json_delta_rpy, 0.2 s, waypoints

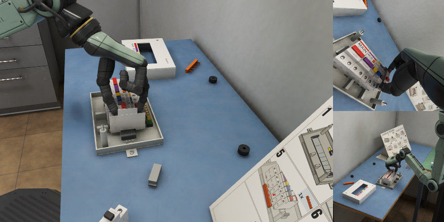R 208 -435 83, -31 -25 -92, 68 -73 -3, 24, tips 19 26 148, 20 84 150, 8 54 76, -13 51 68. Base. Camera -196 -732 451, 71 35 -61, 46 -89 3

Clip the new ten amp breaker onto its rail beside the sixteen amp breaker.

{"arm": {"position": {"x": -2.4, "y": 2.5, "z": -3.1}, "rotation": {"roll": 0.0, "pitch": -0.1, "yaw": 0.0}, "grip": 0.07, "thumb": {"thumb_x": 1.9, "thumb_y": 18.5, "thumb_z": -3.9}, "index": {"index_x": 2.5, "index_y": -18.7, "index_z": -4.4}, "middle": {"middle_x": 0.0, "middle_y": 0.1, "middle_z": 0.0}, "ring": {"ring_x": 0.1, "ring_y": -0.8, "ring_z": 0.5}}, "base": {"forward": 0.2, "left": 0.0, "turn_left": 0.0}}
